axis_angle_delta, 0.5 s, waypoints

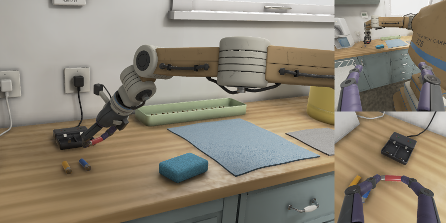R 484 -727 49, 25 -60 -76, -90 -43 4, 45, tips 0 -30 146, 0 32 146. L 313 102 218, -22 -95 -23, -97 23 -1, 126, tips 0 75 146, 0 -74 147. Camera 739 160 411, -44 -85 -29, -89 45 4

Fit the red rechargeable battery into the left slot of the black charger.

right position: -6.6 5.9 -1.2; rotation: 0.41 0.32 0.86 35.8; gripper: 3.0; thumb: 0.0 1.0 -0.2; index: 0.0 -1.4 -0.3
left position: 0.0 0.0 0.0; rotation: 0.07 -0.72 0.69 0.1
